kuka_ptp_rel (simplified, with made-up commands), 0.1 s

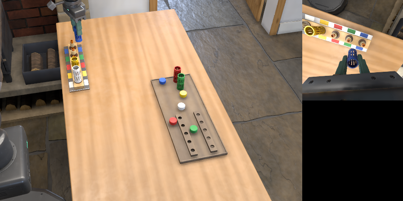R joints -56 44 64 0 72 37, 441 455 130, 0 0 -100, -33 94 -1, 27. Torso joints 448. Base. Camera 359 -895 1040, 20 68 -71, 96 -28 0

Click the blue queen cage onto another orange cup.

PTP_REL {A1 -0.95, A2 0.55, A3 -0.35, A4 0.01, A5 -0.21, A6 0.95}
GRIP(1.0)
